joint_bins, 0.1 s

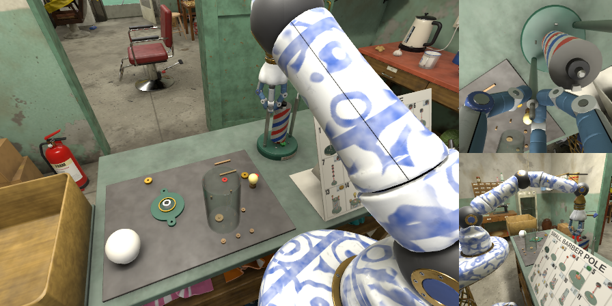R joints -2 57 -53 70 44 74 118, 573 -249 197, -1 0 -100, -98 -20 1, 7, tips 0 -13 145, 6 7 144, -8 10 145. Torso joints 590. Base. Camera 113 249 589, 61 -44 -66, -59 -80 -1

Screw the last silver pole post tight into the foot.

127 129 127 127 129 129 136 0 128 129 127 129 128 128 128 128 128 128 128 128 128
